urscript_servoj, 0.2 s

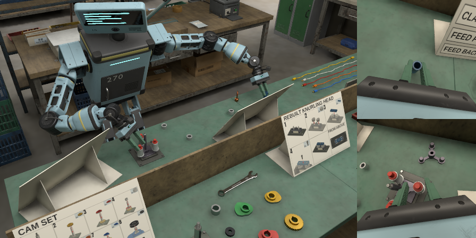R joints 73 40 -56 116 44 -70 -152, 545 -114 95, 54 37 -76, 57 -82 0, 42. L joints 85 84 -87 51 -35 39 -62, 471 777 63, 69 0 -72, 1 -100 0, 20. Torso joints 431. Base. Camera 1640 -552 1130, -69 41 -60, 51 86 0
servoj([1.2680, 0.6909, -0.9761, 2.0195, 0.7766, -1.2242, -2.6496]) # right
rq_move(157) # right
servoj([1.4880, 1.4728, -1.5108, 0.8826, -0.6031, 0.6766, -1.0781]) # left
rq_move(208) # left
set_torso([0.431])
set_base([0.000, 0.000, 0.0000])

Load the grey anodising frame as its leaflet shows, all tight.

servoj([1.2710, 0.6913, -0.9747, 2.0215, 0.7793, -1.2274, -2.6487]) # right
servoj([1.4904, 1.4744, -1.5102, 0.8848, -0.6081, 0.6776, -1.0738]) # left
rq_move(255) # left
